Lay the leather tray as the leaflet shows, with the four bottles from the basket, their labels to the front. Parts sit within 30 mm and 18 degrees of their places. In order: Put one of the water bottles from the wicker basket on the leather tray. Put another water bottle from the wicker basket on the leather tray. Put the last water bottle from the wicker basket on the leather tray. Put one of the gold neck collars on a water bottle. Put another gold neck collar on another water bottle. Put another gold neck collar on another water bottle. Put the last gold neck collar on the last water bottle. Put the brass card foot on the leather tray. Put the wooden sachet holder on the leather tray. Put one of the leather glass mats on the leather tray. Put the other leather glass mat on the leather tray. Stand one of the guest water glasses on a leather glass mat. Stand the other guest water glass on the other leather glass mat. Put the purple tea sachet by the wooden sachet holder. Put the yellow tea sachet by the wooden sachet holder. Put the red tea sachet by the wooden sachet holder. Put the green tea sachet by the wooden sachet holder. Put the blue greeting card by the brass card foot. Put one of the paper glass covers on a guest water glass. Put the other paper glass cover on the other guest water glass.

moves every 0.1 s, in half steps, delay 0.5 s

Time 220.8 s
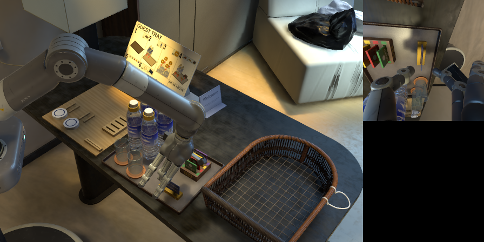C541 R488760482478597504441490420060t500458677i530619662m500541679r470623659e419636470

R395514563502482499500i500501499r500503497
R401516571500480497500r500503497
R405516576500480497500
R408516581502480499500r500503497
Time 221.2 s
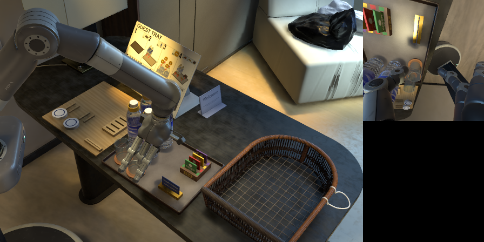C541 R469752490479598502449491414074t500451676i530623658m500547678r470621660e407625472

R412516583502480499500r500503497
R416518587503480498500r500503497
R417516589503478498500r500504497e486498531
R417516589503478498500
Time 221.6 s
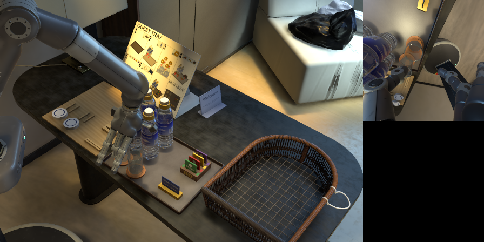C541 R444755506482598499464493407074t500450676i530624657m500547678r470619662e393616478

R420516589503480498500
R418518591503480498500r500505496
R418518591503480498500r500505496
R419518588503480498500r500504496
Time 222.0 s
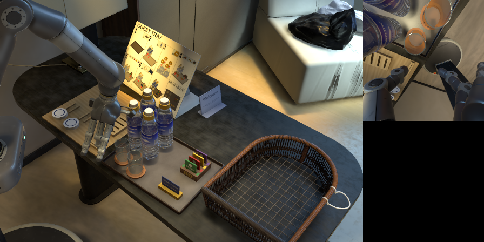C541 R424759525484599498479495402074t500450676i530624657m500547678r470616664e388615486

R422522585503480498500
R425528583503480498500r500503497e496526556
R435534570504482499500r500503497e499528554
R450538553504488499500e498528550
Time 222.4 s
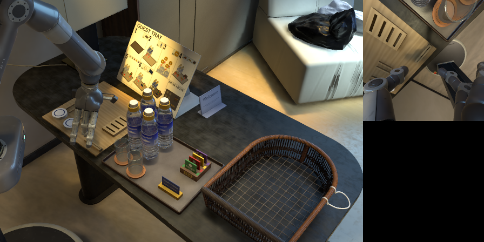C541 R409763542487599497493496400074t500450676i530624657m500547678r470621661e386616493

R470538533504492499500
R485532517
R495518506r500503497
hold
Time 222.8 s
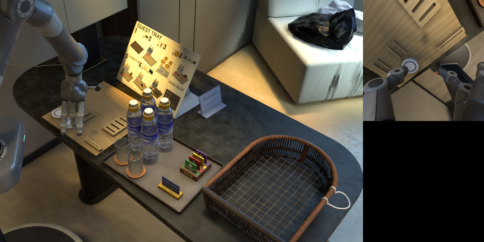C541 R389769564489599497510498401074t500450676i530624657m500547678r470621660e383622509

hold
Rr500503497
hold
Rr500503497
